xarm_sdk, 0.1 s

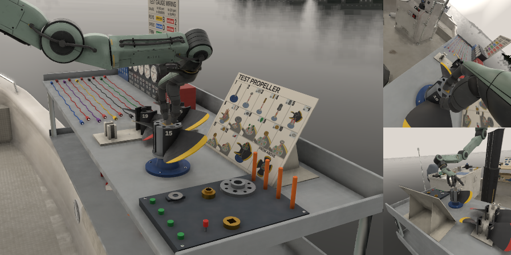R 548 451 1076, 0 1 -100, -73 69 1, 75, tips 20 36 149, 26 77 151, 5 184 122, -16 77 145. Base. Camera 982 -694 1466, -29 90 -33, 95 31 1
arm.set_servo_cartesian([548.5, 450.8, 1076.5, 179.6, 0.1, -133.5])
arm.set_gripper_position(553)
arm.move_thumb(19.6, 36.3, 148.5)
arm.move_index(26.5, 77.1, 151.2)
arm.move_middle(5.4, 183.6, 121.5)
arm.move_ring(-16.4, 76.9, 145.3)
base.move(0.0, 0.0, 0.0)

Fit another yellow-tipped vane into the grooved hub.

arm.set_servo_cartesian([548.8, 450.0, 1114.3, 179.6, 0.0, -133.5])
arm.set_gripper_position(545)
arm.move_thumb(19.5, 35.9, 147.9)
arm.move_index(27.5, 74.8, 149.5)
arm.move_middle(5.4, 183.5, 122.1)
arm.move_ring(-16.5, 77.2, 145.7)
